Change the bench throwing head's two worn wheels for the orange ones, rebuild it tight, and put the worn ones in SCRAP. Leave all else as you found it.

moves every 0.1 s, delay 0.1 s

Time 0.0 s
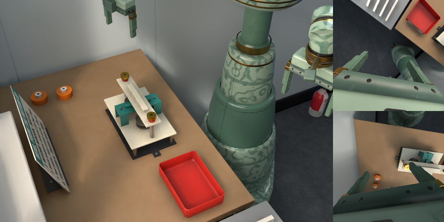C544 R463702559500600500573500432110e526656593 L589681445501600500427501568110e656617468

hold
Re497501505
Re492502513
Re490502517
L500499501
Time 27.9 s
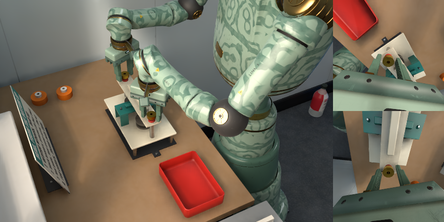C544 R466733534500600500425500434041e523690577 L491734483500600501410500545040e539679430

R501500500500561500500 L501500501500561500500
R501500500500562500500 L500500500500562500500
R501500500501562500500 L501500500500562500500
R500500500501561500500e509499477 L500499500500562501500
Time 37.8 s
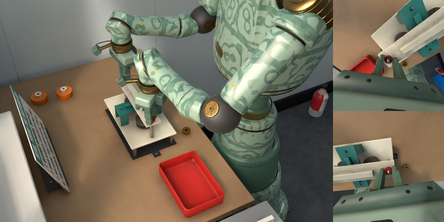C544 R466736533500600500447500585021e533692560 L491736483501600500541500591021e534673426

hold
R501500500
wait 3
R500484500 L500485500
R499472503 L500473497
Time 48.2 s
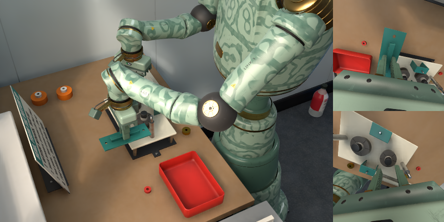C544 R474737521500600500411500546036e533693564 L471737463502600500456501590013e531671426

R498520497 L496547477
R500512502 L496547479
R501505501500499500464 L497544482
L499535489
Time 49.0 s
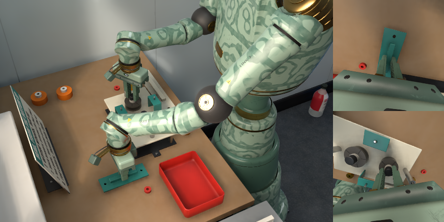C544 R472744519499600500415499552021e534693558 L469766451501600500456501590013e531675437

L500505500
L500503500
L501503500500500500521
R501499500500500500500
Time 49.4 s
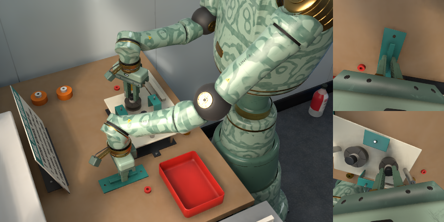C544 R472744519499600500415499552021e534693558 L469767451501600500456500590013e530675439

hold
hold
hold
hold
R501495500 L502484504500501500500
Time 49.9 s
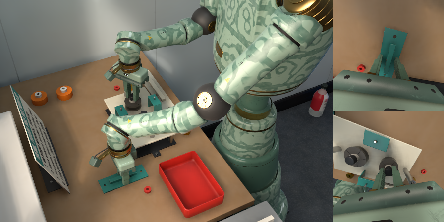C544 R472744519499600500415499552021e534693558 L469768451501600500456501590034e530675440

R501491500 L503469508500503500504e509499473
R501483501 L508463520500510500500e509498475
R500479504 L513466533500517500500e506499486
R497472516500503500500 L514469541500520500500
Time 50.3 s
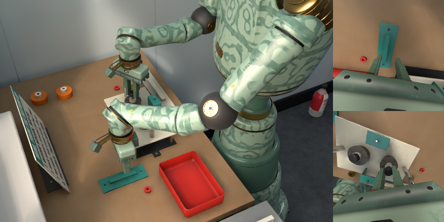C544 R473740519499600500415499552021e533693559 L471756457500600500465501594038e533675432

R494468530500505500500 L514472544500521499500
R492477542500506500500 L514473546500522499500
R491493549500507499500 L515473546500523500500
R492512549500508499500 L516475545500523500500
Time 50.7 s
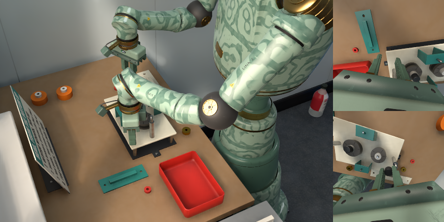C544 R470729533498600500419499558021e529693570 L477745475500600499495501600038e533675432

R493527545500507500500 L515480545500522499500
R493536542500506500500 L514493543500521499500
R493538540501506500500 L512505537500519500500
R493538540501506501500 L508515523500511500500
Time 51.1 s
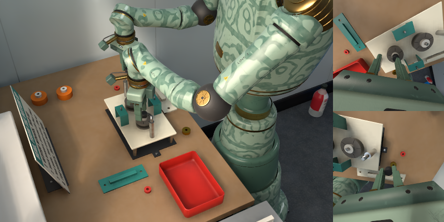C544 R466741551500600499425501566021e534695575 L483739494500600499527501596038e530675439

R494538539500506501500e505501504 L503517508501504500500
R494539538500506501500e501500498 L501512500
R494539535501506501500e497499491 L500505499500500500462
R497533522e495499490
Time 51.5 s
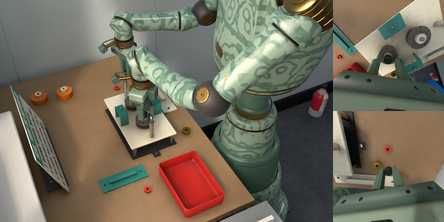C544 R463757568500600499431500572021e536695576 L484745497500600500534500594038e530677444

R499526512501502501500e495498490
R499517504e496498489
R500510501500500500500e497499491
R501507499
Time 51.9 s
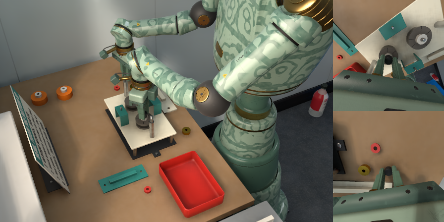C544 R462767573499600500433499574021e534694571 L484745497500600499533501594021e530677444

R500505500
R501505500
R501505500500500500517
hold
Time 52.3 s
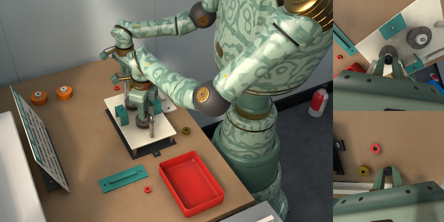C544 R462768573499600500433499574021e533694570 L484745497500600499533501594021e530677444

hold
hold
hold
hold
L500495500
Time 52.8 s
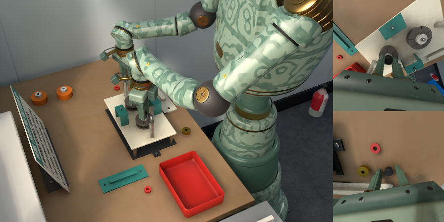C544 R463768573499600500433499574037e533694570 L484745497500600499533501594021e530677444

L501490500
L503484500
L508486498
L523496493500501499500
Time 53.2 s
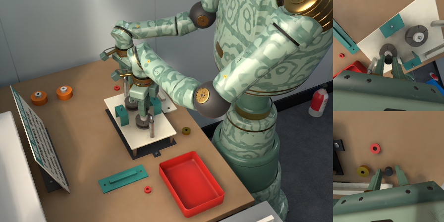C544 R463768573499600500433499574038e533694570 L485741497500600499534501594021e530677443

L540509489500503499500
L549518486500504500500
L549523487500503500500
L548525487500503500500
